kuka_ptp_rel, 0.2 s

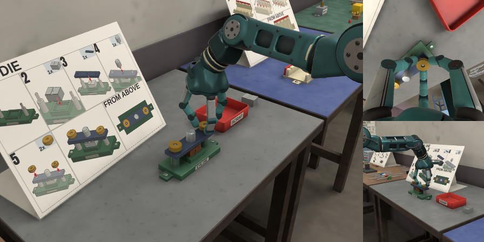R joints -6 6 83 22 -55 144, 467 71 76, 0 0 -100, -83 -56 0, 27, tips 0 -23 151, 18 10 151, -19 11 151. Torso joints 828. Base. Camera -129 558 549, 70 -49 -52, -57 -82 0

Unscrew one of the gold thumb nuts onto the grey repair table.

PTP_REL {A1 3.06, A2 3.17, A3 -4.11, A4 11.19, A5 -11.32, A6 -24.74}
GRIP(0.0)
SET_thumb({thumb_x 0.0, thumb_y 25.5, thumb_z -15.5})
SET_index({index_x -30.7, index_y -17.8, index_z -24.0})
SET_middle({middle_x 30.4, middle_y -17.6, middle_z -24.3})
